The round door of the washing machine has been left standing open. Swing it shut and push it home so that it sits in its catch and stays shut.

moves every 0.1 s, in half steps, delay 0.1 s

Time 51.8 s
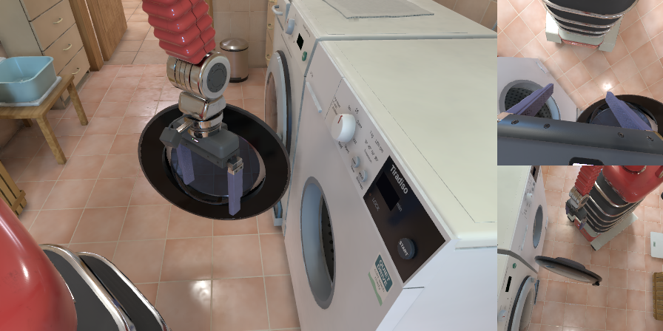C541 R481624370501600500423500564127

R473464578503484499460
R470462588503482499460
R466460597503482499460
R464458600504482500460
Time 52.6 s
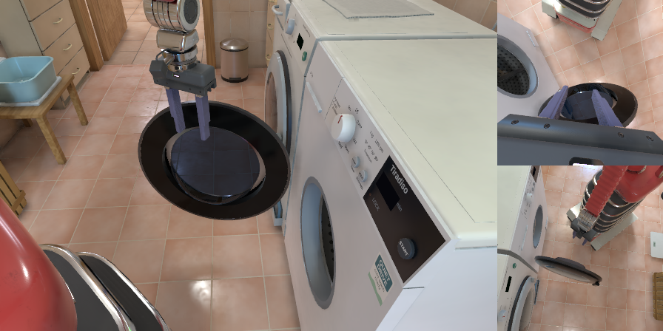C541 R468608408503600505410500543055

R463468607507486499460
R462472608505486498460
R462478608505488498500
R466484606507488499500
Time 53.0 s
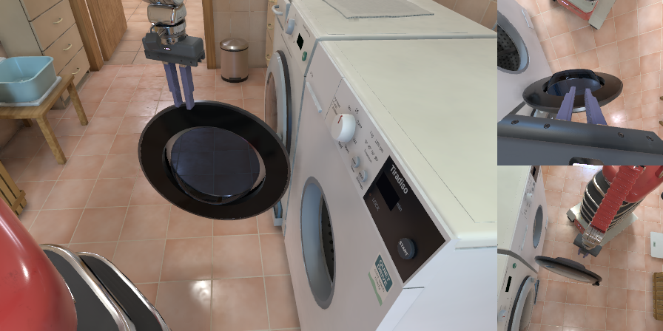C541 R460603431503600509406500534019

R468494600507490499500
R470506597507490499500
R473520587507492499500
R478534576507494499500
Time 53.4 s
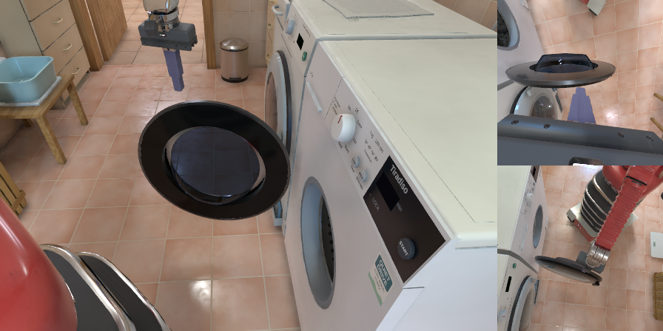C541 R453603452503599513404500527000

R482550563507496499500
R487562549507496499500
R493568537507498499500
R497570525507498499500
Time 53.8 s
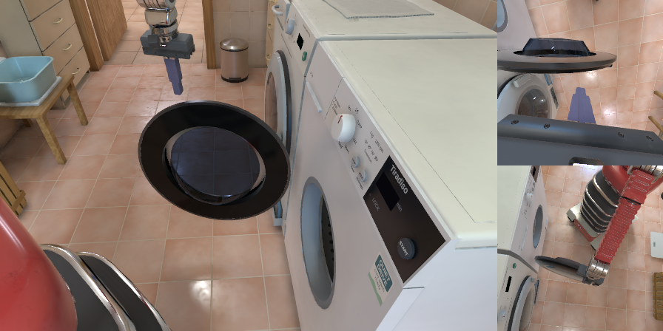C541 R450614464503599516403499524000

R498564513507498499500
R498554504
R500536500504500500500
R500514500
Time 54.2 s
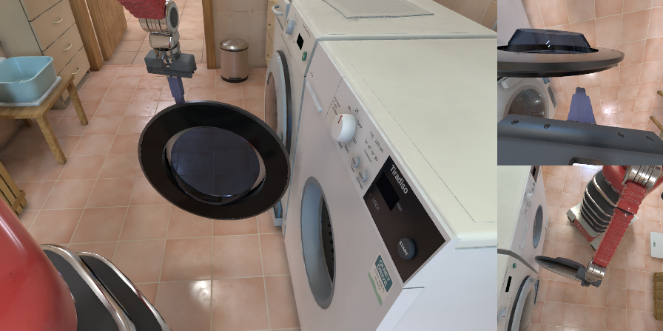C541 R450627466504598520403499523000

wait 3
R500498500
hold
R500496500
hold
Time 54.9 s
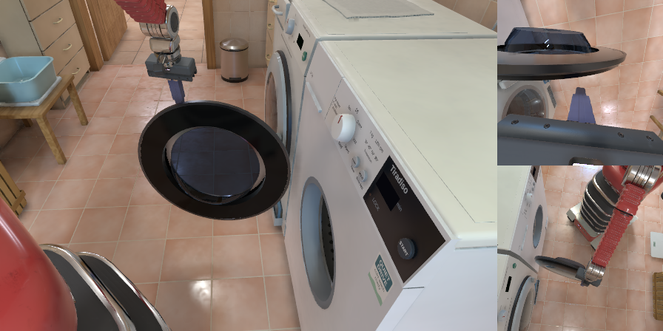C541 R450628467504598521403499523000

hold
hold
R496498485
R495498469
R493496452
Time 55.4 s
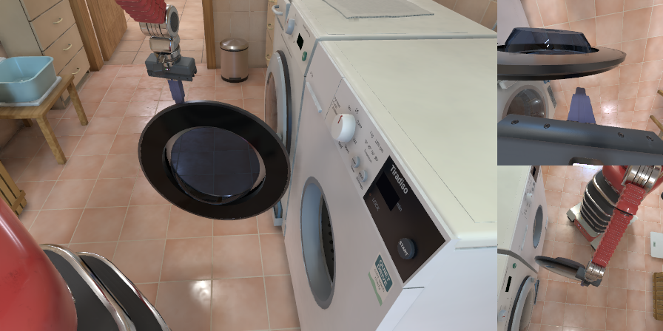C541 R449628466504598521403499523000

R490496439
R486494424
R486496411
R490494397498502499500
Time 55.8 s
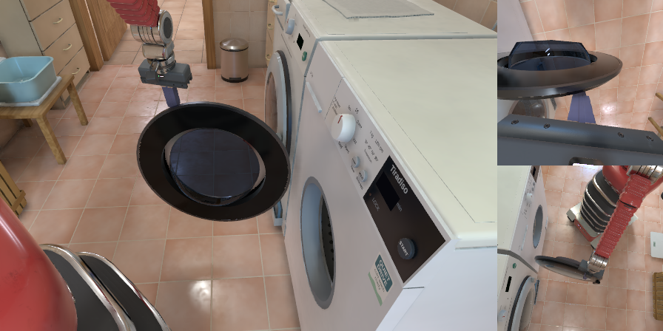C541 R447628454504598521403499523000

R495496388
R502496383497504501500
R508496384497506501500
R517496384498508499500
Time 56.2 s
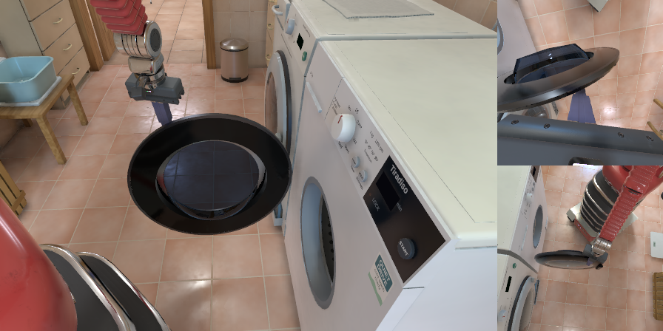C541 R446627431504598521403499524000

R525498385498510499500
R533498387497512501500
R539498390497514501500
R547498392498516499500
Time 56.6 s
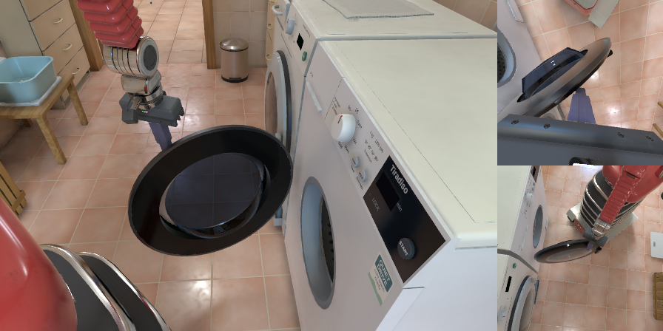C541 R451627407506598521405499531000

R556498396500520500500
R563498399500522500500
R570498403500524500500
R575500406504524497500
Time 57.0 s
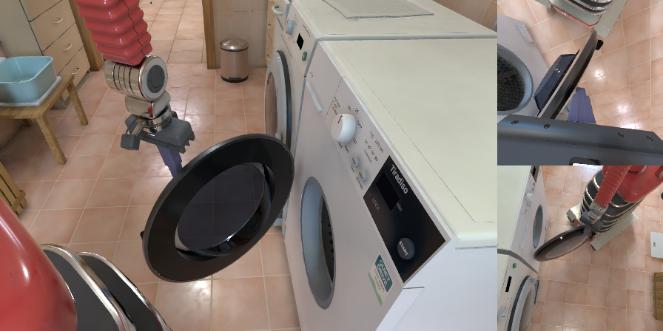C541 R462627386509598520410499544000

R575502412510526494500
R568506420517526488500
R560510427522524482500
R554512435521524479500
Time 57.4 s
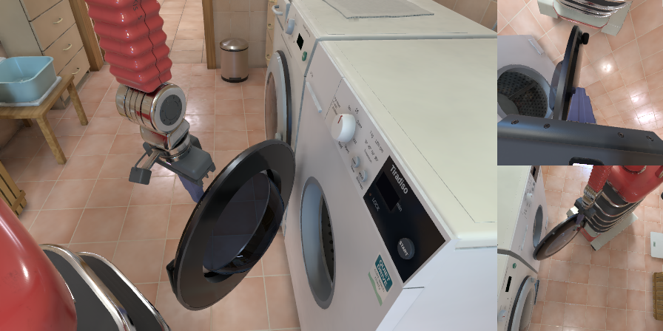C541 R477628367516596524420498559000

R549514442521526479500
R546512447520528478500
R544512451517530479500
R543512459514532480500
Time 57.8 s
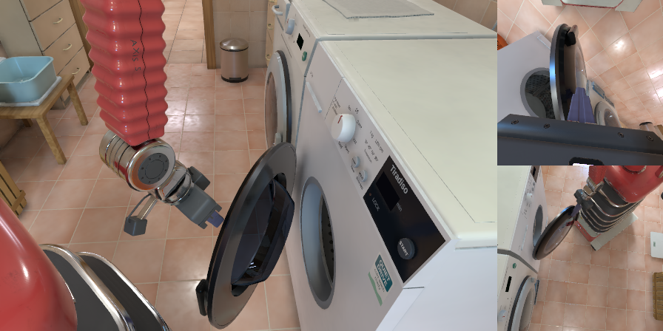C541 R488631355534587534432498573000

R544512461512534481500
R543512463510534480500
R545512464511534478500
R551514465511532477500
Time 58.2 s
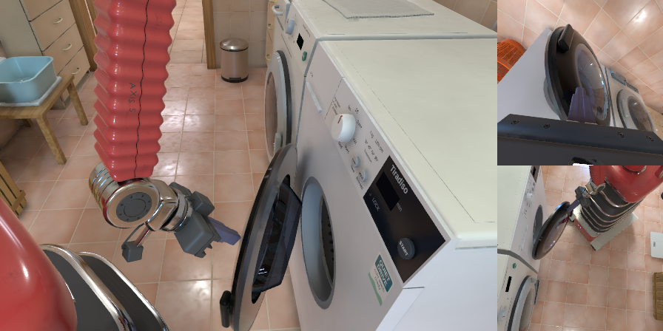C541 R495633347551580532448499585000

R555514465510530476500
R561516463508530475500
R566516466507528472500
R574514467506526470500
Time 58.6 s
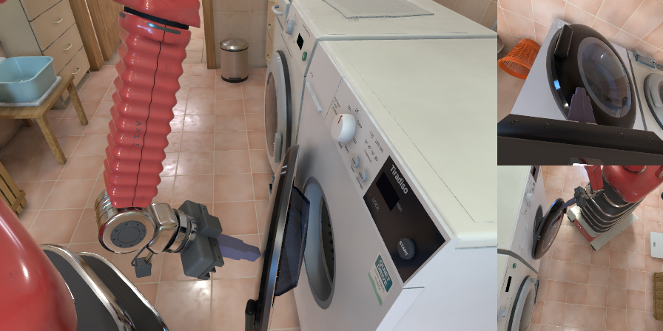C541 R508637339571566523471499596000

R579512470505522467500
R582510478505518471500
R579506485503514477500
R569502492502510483500
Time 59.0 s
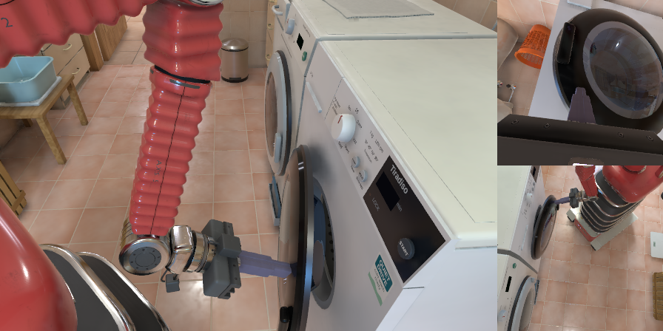C541 R524640332587549512486500599000

R555500496501506489500
R544498497
R540498500501502498500
R542498501501504498500
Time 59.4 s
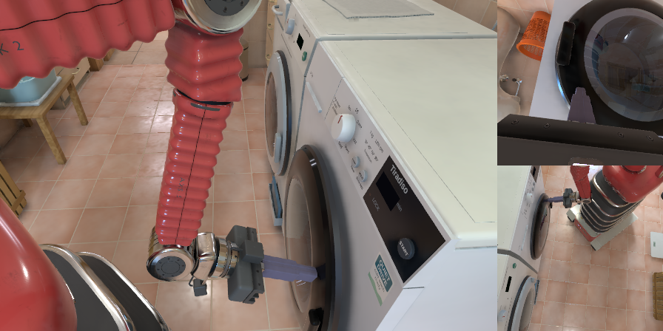C541 R535641331591541508491500600000

R549498500501506498500
R553498501
R555498502500506500500
R559498502
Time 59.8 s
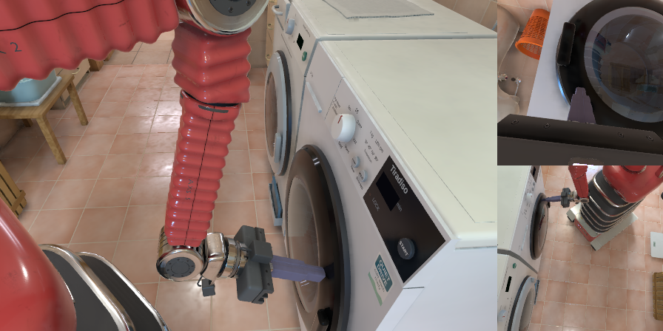C541 R538641331591541508491500600000

hold
hold
R533494501502508496540
R506490501503510495540
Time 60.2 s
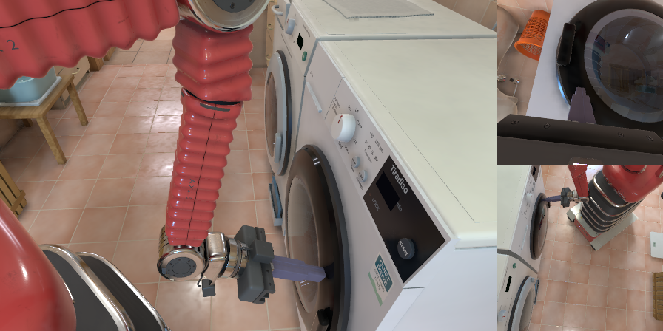C541 R538641331590542509490500599000

R472484506500508496540
R435482515499506497540
R412484524500502500540
R415486532500502500540
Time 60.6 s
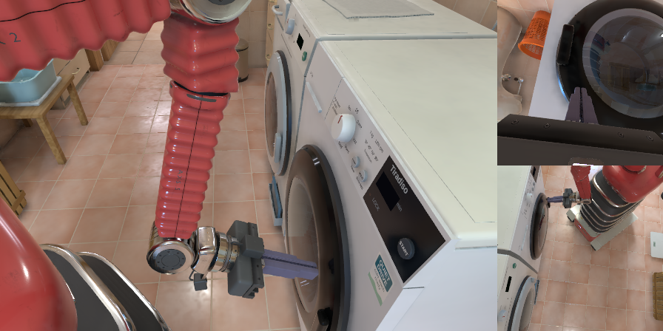C541 R532639332591541506493500600008

R428488534500502500540
R440490531500500500540
R455490524500500500540
R467492517500500500540
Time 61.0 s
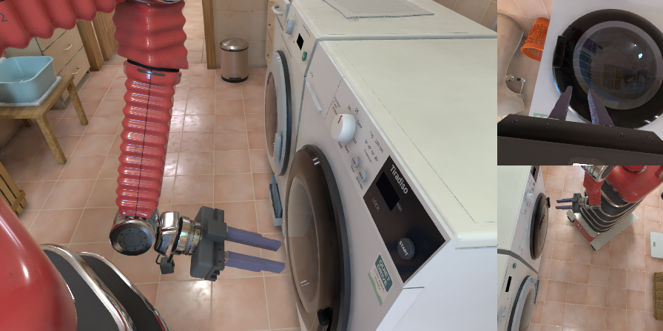C541 R517637339591541506493500600044

R482496509500500500540
R494498504500500500540
R500498500500500500540
R500496500500500500540
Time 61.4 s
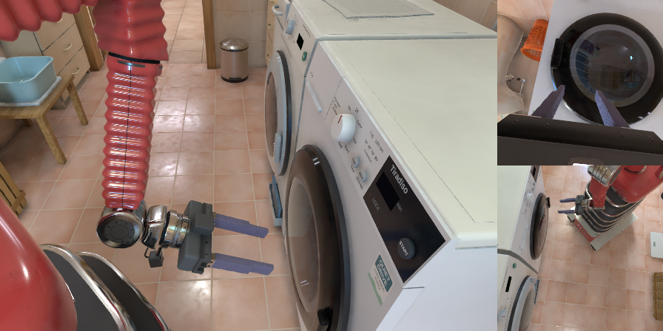C541 R512636341591541506494500600080

R500496500500500500540
R500498500
hold
hold
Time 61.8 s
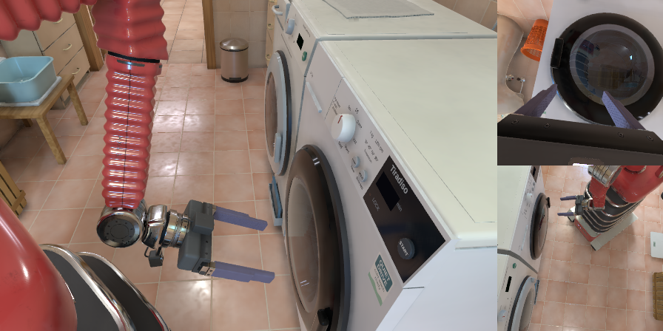C541 R512636342591541506494500600111

hold
hold
hold
hold
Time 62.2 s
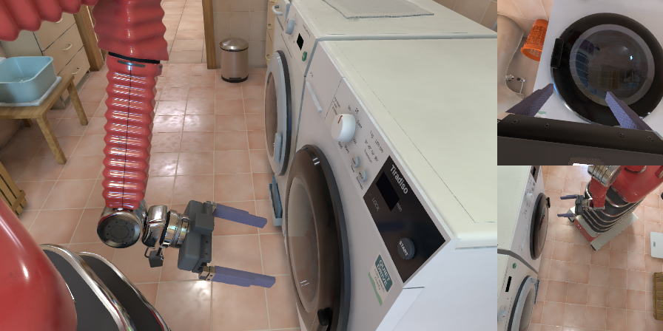C541 R512636341591541506494500600128

hold
hold
hold
hold
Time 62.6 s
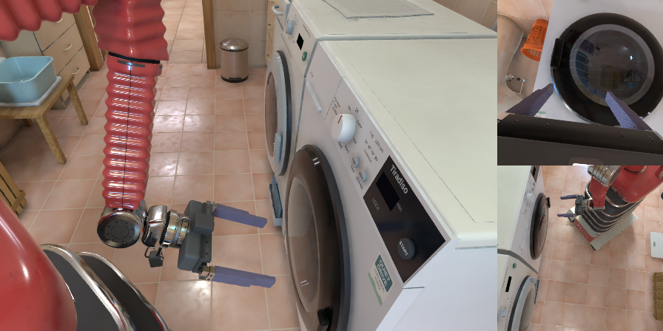C541 R512636341591541506494500600128

hold
hold
hold
hold
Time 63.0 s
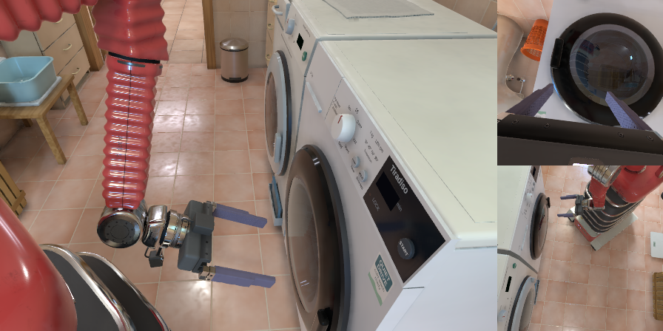C541 R512636341591541506494500600128

done
